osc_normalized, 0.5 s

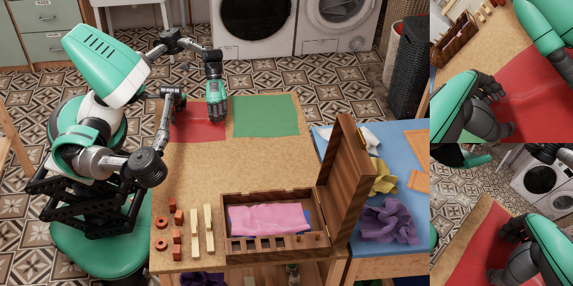R 349 118 32, 1 0 -100, -21 98 0, 58, tips 15 10 124, 21 83 126, 4 83 125, -13 84 122, -27 86 110. L 499 144 34, 4 0 -100, -21 98 0, 45, tips 15 -16 125, 21 -76 125, 4 -76 126, -13 -77 121, -27 -79 109. Base. Camera 778 -1155 1171, -15 70 -70, 98 17 -4

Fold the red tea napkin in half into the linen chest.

[0.003, 0.001, -0.055, 0.000, 0.000, 0.000, -0.20, 0.000, 0.000, 0.000, 0.000, 0.000, 0.000, 0.000, 0.000, 0.000, 0.000, 0.000, 0.000, 0.000, 0.000, 0.000, -0.003, -0.009, -0.064, 0.000, 0.013, 0.000, 0.26, 0.001, -0.055, -0.011, -0.005, 0.014, -0.004, 0.000, 0.020, -0.005, 0.000, 0.014, -0.002, 0.000, 0.020, 0.000, 0.000, 0.000, 0.000]
